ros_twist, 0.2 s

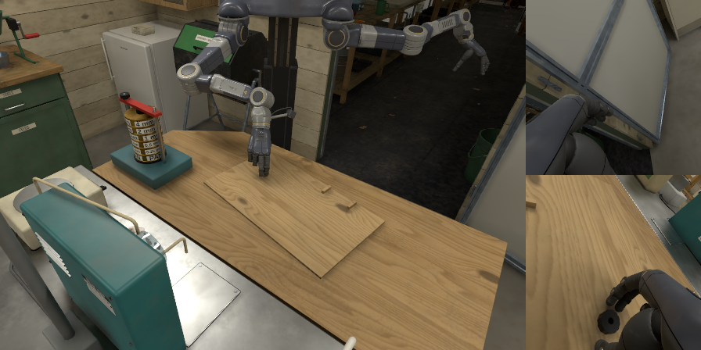R 583 -68 905, 1 0 -100, 100 -2 1, 44, tips 15 17 124, 24 76 125, 6 77 126, -10 40 66, -21 39 60. L 5 855 1068, 0 0 -100, -27 -96 0, 96, tips 15 12 123, 21 -106 124, 4 -106 125, -13 -107 122, -28 -104 102. Base. Camera 1525 -70 1593, -79 0 -61, -2 100 2

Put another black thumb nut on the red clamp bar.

right_twist: {linear: {x: 0.000, y: 0.000, z: 0.000}, angular: {x: 0.00, y: 0.00, z: 0.00}}
right_gripper: {position: 0.034}
right_thumb: {thumb_x: 0.000, thumb_y: 0.012, thumb_z: 0.000}
right_index: {index_x: 0.000, index_y: -0.010, index_z: 0.000}
right_middle: {middle_x: 0.000, middle_y: -0.015, middle_z: -0.002}
right_ring: {ring_x: 0.000, ring_y: 0.000, ring_z: 0.000}
right_little: {little_x: 0.000, little_y: 0.000, little_z: 0.000}
left_twist: {linear: {x: 0.000, y: 0.000, z: 0.000}, angular: {x: 0.00, y: 0.00, z: 0.00}}
left_gripper: {position: 0.096}
left_thumb: {thumb_x: 0.000, thumb_y: 0.000, thumb_z: 0.000}
left_index: {index_x: 0.000, index_y: 0.000, index_z: 0.000}
left_middle: {middle_x: 0.000, middle_y: 0.000, middle_z: 0.000}
left_ring: {ring_x: 0.000, ring_y: 0.000, ring_z: 0.000}
left_little: {little_x: 0.000, little_y: 0.000, little_z: 0.000}
cmd_vel: {linear: {x: 0.000, y: 0.000}, angular: {z: 0.00}}
